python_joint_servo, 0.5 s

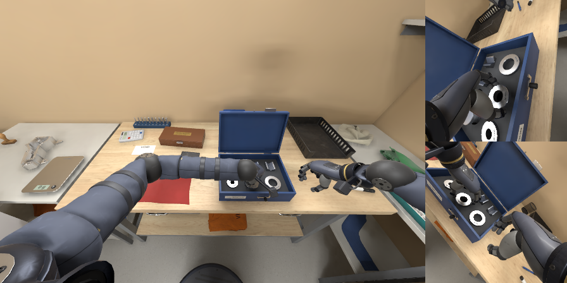R joints 61 80 -71 122 70 -48 16, 466 -293 1062, 0 0 -100, 87 49 0, 32, tips 15 23 124, 23 71 125, 6 70 125, -10 40 66, -22 39 60. L joints 62 10 -88 94 30 -69 52, 500 -105 963, 6 8 -100, -81 59 0, 54, tips 15 -13 124, 24 -82 125, 7 -82 125, -10 -43 56, -22 -42 51. Torso joints 824. Base. Head 10 43. Camera 132 14 1540, 71 12 -69, 17 -99 0
right.servo_j([1.060, 1.399, -1.245, 2.131, 1.230, -0.837, 0.288])
right.gripper.move(0.032)
right.move_thumb(0.015, 0.023, 0.124)
right.move_index(0.023, 0.071, 0.125)
right.move_middle(0.006, 0.070, 0.125)
right.move_ring(-0.010, 0.040, 0.066)
right.move_little(-0.022, 0.039, 0.060)
left.servo_j([1.084, 0.167, -1.529, 1.632, 0.530, -1.201, 0.908])
left.gripper.move(0.054)
left.move_thumb(0.015, -0.013, 0.124)
left.move_index(0.024, -0.082, 0.125)
left.move_middle(0.007, -0.082, 0.125)
left.move_ring(-0.010, -0.043, 0.056)
left.move_little(-0.022, -0.042, 0.051)
torso.move(0.824)
base.move(0.000, 0.000, 0.000)
head.move(0.171, 0.758)

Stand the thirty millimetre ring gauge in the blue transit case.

right.servo_j([1.059, 1.399, -1.245, 2.130, 1.231, -0.836, 0.287])
right.move_thumb(0.015, 0.024, 0.125)
right.move_little(-0.021, 0.039, 0.060)
left.servo_j([1.052, 0.211, -1.497, 1.623, 0.574, -1.107, 0.889])
left.gripper.move(0.039)
left.move_thumb(0.015, -0.037, 0.120)
left.move_index(0.023, -0.070, 0.124)
left.move_middle(0.007, -0.070, 0.122)
left.move_ring(-0.011, -0.043, 0.055)
left.move_little(-0.021, -0.041, 0.051)
